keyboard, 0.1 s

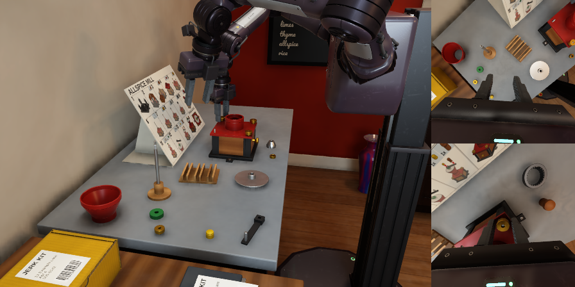R 20 445 1275, 1 100 0, 68 -1 73, 33. L -48 251 861, -20 95 24, 86 5 51, 40. Base. Camera 553, 0 40 92, 100 1 0

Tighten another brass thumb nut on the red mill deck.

R> f1 s1 q12
